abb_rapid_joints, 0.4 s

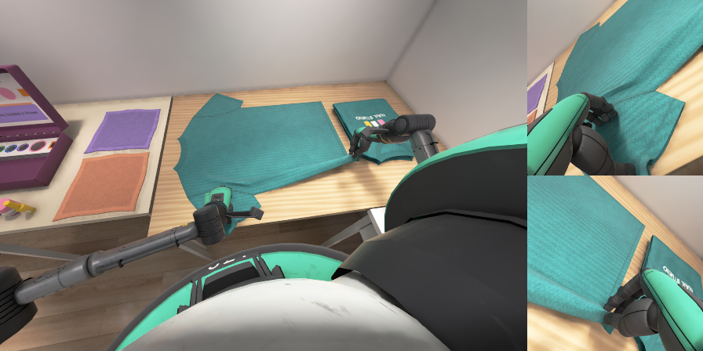R joints -18 31 33 111 40 -75 -3, 349 -482 72, -12 4 -99, 97 -19 -12, 0, tips 16 38 126, 23 52 126, 4 52 126, -12 47 122, -28 49 109. L joints 42 35 -91 120 1 -78 82, 323 4 16, 3 0 -100, -98 20 -3, 73, tips 15 -3 124, 21 -90 126, 4 -90 125, -12 -90 122, -27 -89 109. Torso joints 331. Base. Head -20 56. Camera 86 -24 573, 49 -19 -85, -34 -94 2
T_ROB_R: MoveAbsJ [-18.4,31.0,32.6,111.4,40.4,-74.7,-3.0], vmax, fine, tool0;
T_ROB_R: g_MoveTo 0.0;
T_ROB_R: Set_thumb [15.9,38.0,125.5];
T_ROB_R: Set_index [23.4,51.8,126.1];
T_ROB_R: Set_middle [4.1,52.2,125.7];
T_ROB_R: Set_ring [-12.5,47.2,122.0];
T_ROB_R: Set_little [-27.7,48.9,109.5];
T_ROB_L: MoveAbsJ [42.5,35.0,-91.2,120.1,1.1,-77.8,81.6], vmax, fine, tool0;
T_ROB_L: g_MoveTo 72.6;
T_ROB_L: Set_thumb [15.1,-2.7,124.3];
T_ROB_L: Set_index [21.4,-90.3,125.6];
T_ROB_L: Set_middle [4.0,-90.3,125.4];
T_ROB_L: Set_ring [-12.4,-90.5,122.0];
T_ROB_L: Set_little [-27.1,-88.7,109.3];
Set_torso [331.1];
Set_base [0.0,0.0,0.0];
Set_head [-20.0,56.1];

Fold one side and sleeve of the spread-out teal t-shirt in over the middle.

T_ROB_R: MoveAbsJ [-18.3,31.0,32.5,111.3,40.3,-74.8,-3.0], vmax, fine, tool0;
T_ROB_R: Set_thumb [19.3,75.0,106.9];
T_ROB_R: Set_index [19.1,32.3,116.6];
T_ROB_R: Set_middle [4.9,42.1,120.8];
T_ROB_R: Set_ring [-12.5,47.5,122.0];
T_ROB_R: Set_little [-27.6,49.3,109.5];
T_ROB_L: MoveAbsJ [42.5,34.9,-91.1,119.4,1.1,-77.3,81.5], vmax, fine, tool0;
T_ROB_L: g_MoveTo 57.4;
T_ROB_L: Set_thumb [14.9,-13.7,124.2];
T_ROB_L: Set_index [21.4,-81.3,125.6];
T_ROB_L: Set_middle [4.0,-80.3,125.4];
T_ROB_L: Set_ring [-12.4,-81.5,122.1];
T_ROB_L: Set_little [-27.1,-80.7,109.3];
